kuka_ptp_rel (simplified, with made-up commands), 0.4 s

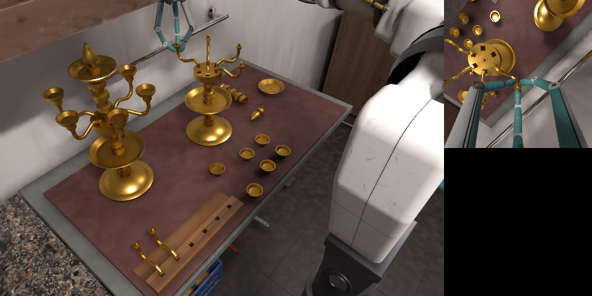R joints 88 25 -79 63 85 -99 21, 720 -200 300, -3 2 -100, 96 28 -2, 9, tips 0 -12 198, 10 5 198, -8 5 198. Torso joints 536. Base. Camera -21 363 791, 50 -51 -70, -71 -70 1

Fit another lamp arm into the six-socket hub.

PTP_REL {A1 0.93, A2 4.93, A3 -1.02, A4 1.29, A5 1.38, A6 0.93, A7 22.70}
GRIP(19.7)
SET_torso({t1 -4.9})
